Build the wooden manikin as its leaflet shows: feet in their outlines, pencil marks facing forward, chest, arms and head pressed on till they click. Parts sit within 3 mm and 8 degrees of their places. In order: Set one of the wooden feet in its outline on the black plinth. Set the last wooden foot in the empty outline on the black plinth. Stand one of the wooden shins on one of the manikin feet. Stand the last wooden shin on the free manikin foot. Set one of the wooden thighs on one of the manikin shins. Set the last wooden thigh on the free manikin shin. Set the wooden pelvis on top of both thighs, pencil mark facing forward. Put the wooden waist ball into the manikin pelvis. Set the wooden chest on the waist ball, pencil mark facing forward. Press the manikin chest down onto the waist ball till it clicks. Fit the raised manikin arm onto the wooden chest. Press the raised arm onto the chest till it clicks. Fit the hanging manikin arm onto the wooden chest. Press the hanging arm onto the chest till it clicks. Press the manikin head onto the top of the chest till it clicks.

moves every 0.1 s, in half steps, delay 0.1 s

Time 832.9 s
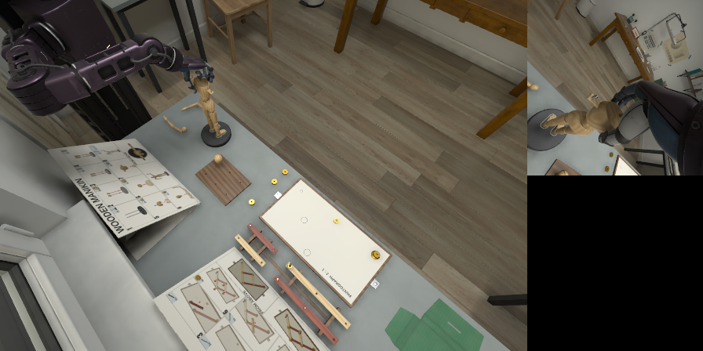C563 R448651412521597485569496573051t511506605i521570605m505570606r492535549l481534545e372606360

R497492503r500499502
R498486504r500500502l500500501
R498482504
R498484504r500500502l500500501
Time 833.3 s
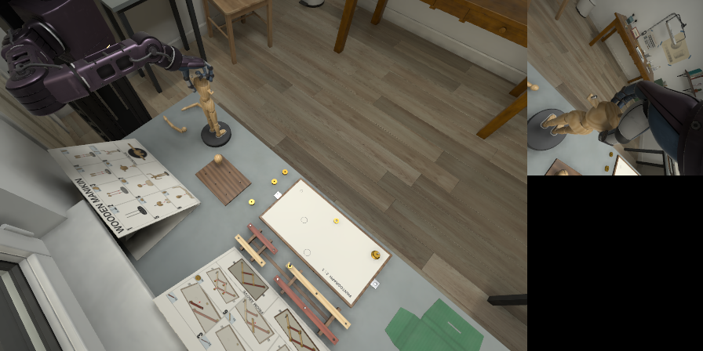C563 R448650412521597485569496573050t512507605i520570605m505571606r492534553l482533548e371605360

R498490504r500500502l500500501
hold
R500498503l501499501
hold
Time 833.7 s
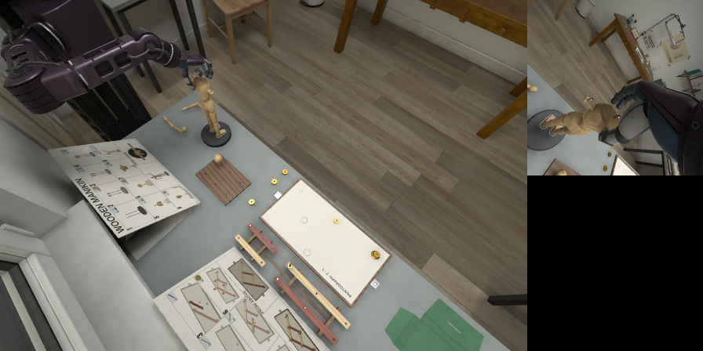C563 R448648412521597485569496573050t512507605i520570605m505571606r492534555l482533550e371605360

hold
Rt501505500i499495500m500495500
hold
Ri500495500m500494500
Rt500504500i500495500m500494499
Rt500504500i500495500m500494499
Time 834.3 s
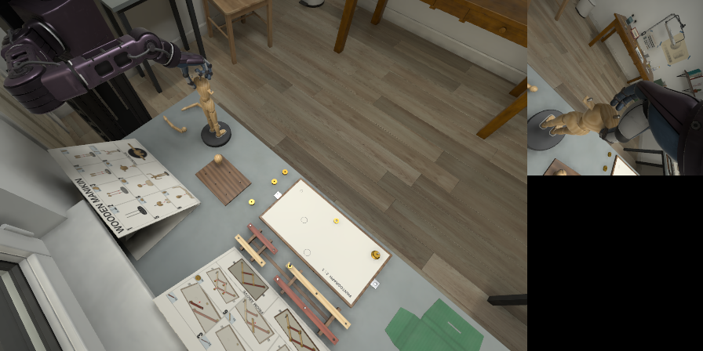C563 R448648412521597485569496573040t513512605i520565605m505565606r492534555l482533550e371605360

Rt500504500i500495500m500494500
Rt500499500i500495500m500498500
Rt500508499i500497499m500498499
Rt501517497i499495499m500495498r500500498l500500498
